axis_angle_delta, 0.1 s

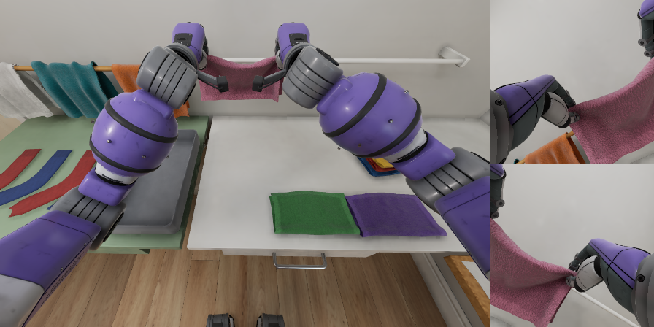R 633 -90 1164, 74 -1 -68, 68 0 74, 2, tips 15 39 123, 21 56 125, 4 56 125, -12 57 120. L 631 106 1165, 74 0 -67, -67 0 -74, 2, tips 16 -39 124, 21 -56 126, 4 -55 125, -12 -47 120. Base. Head 0 52. Camera 140 0 1357, 62 0 -78, 0 -100 0

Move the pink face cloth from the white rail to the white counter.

right position: -1.2 0.4 -0.8; rotation: 0.00 1.00 0.00 0.5; gripper: 0.0; thumb: 0.3 1.9 -0.8; index: -0.1 -1.1 -0.4; middle: 0.1 -0.7 -0.3; ring: 0.0 0.0 0.0
left position: -1.2 0.5 -0.7; rotation: 0.07 1.00 0.02 0.3; gripper: 0.0; thumb: 0.2 -2.1 -0.8; index: -0.1 1.4 -0.6; middle: 0.0 0.7 -0.3; ring: 0.0 0.0 0.0
base: 0.0 0.0 0.0
head: 0.0 0.1
